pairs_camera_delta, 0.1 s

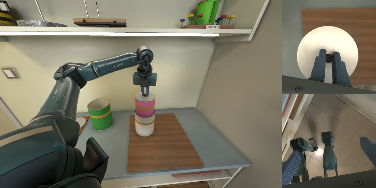R 374 177 116, 0 89 45, 76 30 -58, 110. L 24 -2 521, 5 74 67, 98 8 -16, 12. Base. Head 41 27. Camera 512, 0 -89 -45

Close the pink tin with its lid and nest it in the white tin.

R: position x=+0 y=+0 z=+0 | L: position x=+0 y=+34 z=+16 rotation rx=-0.1 ry=+0.0 rz=+0.1 grip=-12 | base forward=+0 left=+0 turn_left=+0.0 | head pan=-0.1 tilt=+0.0
